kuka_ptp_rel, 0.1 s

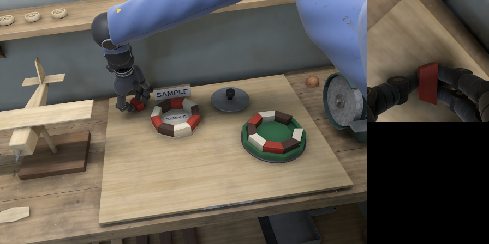R joints 110 -1 -122 77 -64 9 -132, 921 120 53, 29 -7 -95, 48 -85 21, 22, tips 0 -24 177, 15 21 178, -15 20 178. Torso joints 647. Base. Camera 60 167 737, 70 -17 -69, -31 -95 -8

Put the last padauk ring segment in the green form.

PTP_REL {A1 0.25, A2 -0.04, A3 0.08, A4 0.20, A5 -0.11, A6 -0.17, A7 0.19}
GRIP(4.9)
SET_thumb({thumb_x 0.0, thumb_y 1.7, thumb_z -0.6})
SET_index({index_x 0.0, index_y -1.3, index_z -0.6})
SET_middle({middle_x 0.0, middle_y -1.2, middle_z -0.6})
